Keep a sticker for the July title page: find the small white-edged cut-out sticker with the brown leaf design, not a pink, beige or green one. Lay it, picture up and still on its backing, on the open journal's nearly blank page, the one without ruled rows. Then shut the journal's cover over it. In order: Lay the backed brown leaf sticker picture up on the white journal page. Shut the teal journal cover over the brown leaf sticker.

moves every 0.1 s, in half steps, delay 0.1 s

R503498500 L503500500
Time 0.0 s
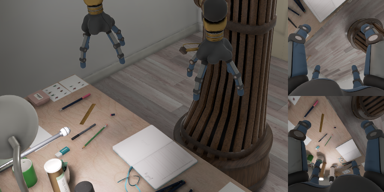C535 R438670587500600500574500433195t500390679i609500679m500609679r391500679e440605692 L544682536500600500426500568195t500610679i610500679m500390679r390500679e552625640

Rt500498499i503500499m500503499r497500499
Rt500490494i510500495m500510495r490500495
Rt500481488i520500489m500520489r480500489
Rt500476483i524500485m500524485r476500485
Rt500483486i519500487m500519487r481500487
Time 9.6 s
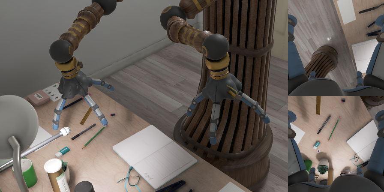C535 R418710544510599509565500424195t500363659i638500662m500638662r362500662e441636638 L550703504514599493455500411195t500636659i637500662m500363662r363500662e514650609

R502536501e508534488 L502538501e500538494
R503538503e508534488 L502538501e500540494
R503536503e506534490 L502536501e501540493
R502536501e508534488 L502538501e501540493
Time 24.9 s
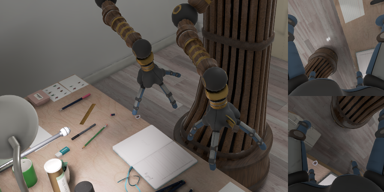C535 R490740603517597515565500424195t500391679i645500658m500610679r355500658e437645685 L550731504514599493455500411195t500636659i637500662m500363662r363500662e526648612

R500498497499488510500t500512500m500488500r499500500
R498498496498482514500t500509500m500488500
R495498493497476516500t500506500m500488500
R494498492497474519500t500505500m500488500
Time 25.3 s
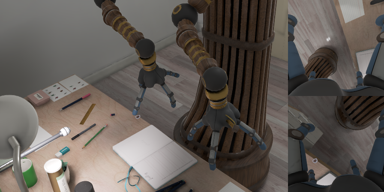C535 R489740602508599515573505432170t500404679i646500657m500594679r353500657e436642679 L550731504514599493455500411195t500636659i637500662m500363662r363500662e526648612

R495500493498472521500t500505500m500488500
R492500494498472521500t500507500m500488500
R492500494496472520500t500508500m500488500
R494498492496472520500t500508500m500488500
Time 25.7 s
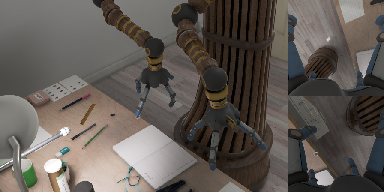C535 R486740601490599513585516449148t500412679i646500657m500579679r354500657e436638671 L550731504514599493455500411195t500636659i637500662m500363662r363500662e526648612

R494498492498472521500t500508500m500488500
R494500495498472521500t500508500m500488500
R494500495498472521500t500509500m500488500
R492500494496472520500t500509500m500488500
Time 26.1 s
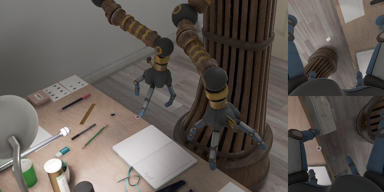C535 R484740599472596506590529468123t500423679i646500657m500565679r354500657e436634663 L550731504514599493455500411195t500636659i637500662m500363662r363500662e526648612

R492502494496472520500t500509500m500488500
R494502495498472521500t500511500m500488500
R495504496499472520500t500512500m500488500
R494504495497472519500t500512500m500488500
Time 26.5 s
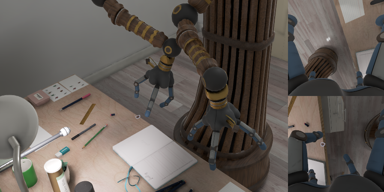C535 R481741597457590496590542487096t500435679i646500657m500550679r354500657e438631655 L550731504514599493455500411195t500636659i637500662m500363662r363500662e526648612

R492504494496472520500t500513500m500488500e513484463
R494506495498472521500t500513500m500487500
R494506495498472521500t500513500m500487500
R494506495496472520500t500513500m500487500
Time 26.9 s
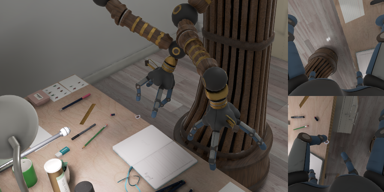C535 R479742595446582484583556506064t500452679i646500657m500536679r354500657e441628648 L550731504514599493455500411195t500636659i637500662m500363662r363500662e526648612

R495506496496472520500t500513500m500487500
R495508496498472521500t500513499m500494499
R494508495498472521500t500513499m500494499
R494510495497472519500t500513500e511512496
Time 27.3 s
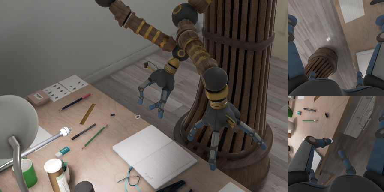C535 R477744593439573469570568521035t500469679i646500657m500523679r354500657e445627642 L550731504514599493455500411195t500636659i637500662m500363662r363500662e526648612

R494510498497472519500t500504498i498500502m500489496r501500501e504526517
R493510499496472520500t500501500i500500501m500499500r501500500e504528519
R495510496496472520500t500502499m500499499e506524515
R495512496497476519500t500512496i496500503m500489494r502500501e502528523
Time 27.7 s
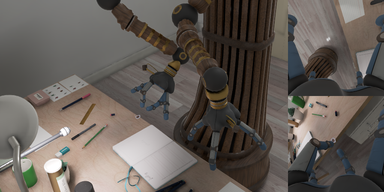C535 R475746591437562454553578533022t500476678i646500658m500517677r356500660e446632645 L550731504514599493455500411195t500636659i637500662m500363662r363500662e526647612

R494514495497484513500t500500501i499500500m500503501r496500497e495534540
R492516491t500499501i502500498m500501501e494534547
R492514491499498502500t500496503i505500496m500508504r495500496e496526536
Ri508500493r495500496e497512519
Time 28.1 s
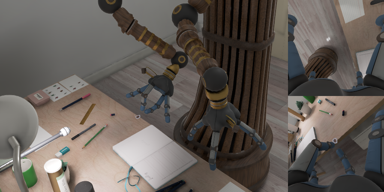C535 R474749589437557447543582537018t500479678i641500662m500517677r357500661e446640653 L550731504514599493455500411195t500636659i637500662m500363662r363500662e526648612

R501500498i505500496r497500497
hold
Rr498500498 L503500500
hold
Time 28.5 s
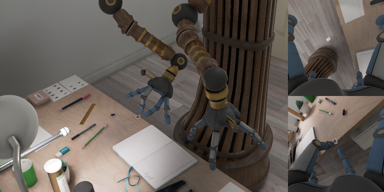C535 R474750589438557446543582537022t500479679i646500657m500520679r357500660e446640654 L550731504514599493455500411195t500636659i637500662m500363662r363500662e526648612

hold
R494502500e495502509
R487506497e493506520
R484508494e492508525
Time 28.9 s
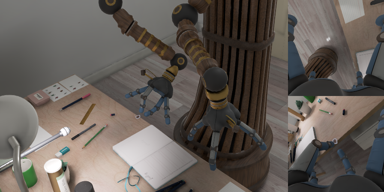C535 R472750588438557446543582537022t500479679i646500657m500520679r356500660e445641656 L550731504514599493455500411195t500636659i637500662m500363662r363500662e526647612

R482508493e492508522
R484504491e492502512
R487502491
hold
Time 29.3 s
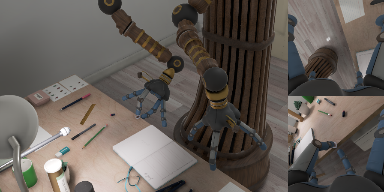C535 R469752586438557446543582537022t500479679i646500657m500520679r356500660e444642659 L550731504514599493455500411195t500636659i637500662m500363662r363500662e526648611

R500498500
Rt500503500m500498501r498500498
Rt500506500m500496501
Rm500495500
